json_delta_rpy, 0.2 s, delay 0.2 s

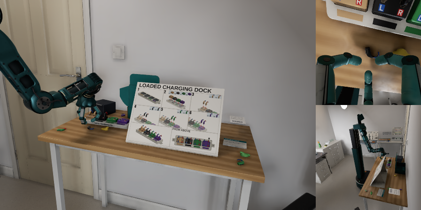R 477 -76 38, 0 0 -100, -28 -96 0, 34, tips 0 -25 136, 22 13 137, -22 13 136. Base. Camera -416 -767 446, 91 31 -27, 33 -94 3

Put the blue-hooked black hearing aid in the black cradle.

{"arm": {"position": {"x": 2.4, "y": 0.6, "z": -14.7}, "rotation": {"roll": 0.0, "pitch": 0.0, "yaw": 4.2}}}
